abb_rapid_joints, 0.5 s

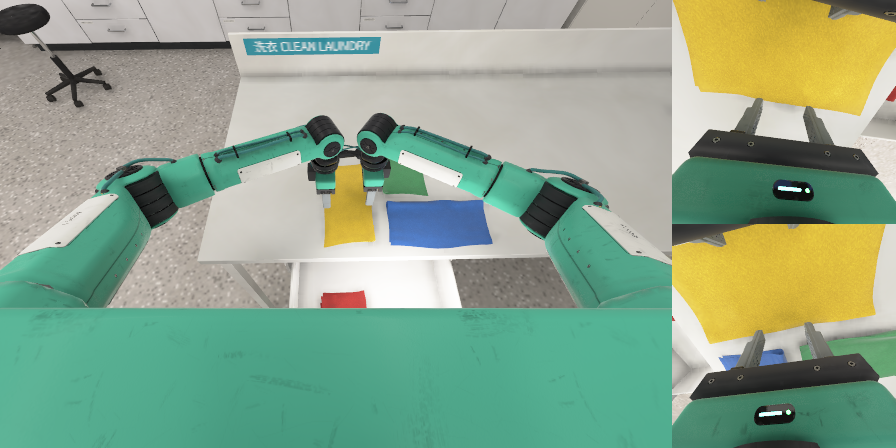R joints 56 24 -74 86 59 -89 -33, 598 -92 846, 0 -1 -100, 100 1 0, 59. L joints 59 17 -79 83 61 -87 -25, 590 26 845, 0 0 -100, -100 -2 0, 61. Torso joints 719. Base. Head 0 60. Camera 123 0 1493, 49 0 -87, 0 -100 0
T_ROB_R: MoveAbsJ [56.3,24.0,-74.3,86.0,59.1,-88.8,-32.6], vmax, fine, tool0;
T_ROB_R: g_MoveTo 59.5;
T_ROB_L: MoveAbsJ [59.1,17.1,-79.0,82.7,60.7,-87.4,-25.4], vmax, fine, tool0;
T_ROB_L: g_MoveTo 60.7;
Set_torso [719.0];
Set_base [0.0,0.0,0.0];
Set_head [0.0,60.1];

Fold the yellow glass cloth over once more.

T_ROB_R: MoveAbsJ [55.0,23.1,-75.0,83.3,57.8,-86.4,-34.3], vmax, fine, tool0;
T_ROB_L: MoveAbsJ [57.8,15.7,-79.7,78.9,59.2,-84.8,-27.1], vmax, fine, tool0;
Set_head [0.0,59.9];
